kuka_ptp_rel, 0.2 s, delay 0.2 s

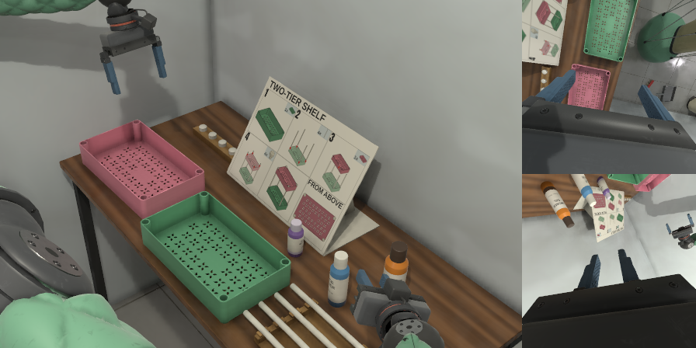R joints 38 76 -65 124 -38 10 -61, 640 -256 1042, 51 81 -29, -76 58 29, 32. L joints 54 80 -54 117 99 -83 -56, 620 458 1126, 0 -30 -95, -100 0 0, 110. Torso joints 810. Base. Camera -27 -769 1879, 51 62 -60, 78 -63 0

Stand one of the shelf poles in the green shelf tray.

R: PTP_REL {A1 9.83, A2 -0.22, A3 -11.54, A4 1.13, A5 3.39, A6 -6.87, A7 3.35}
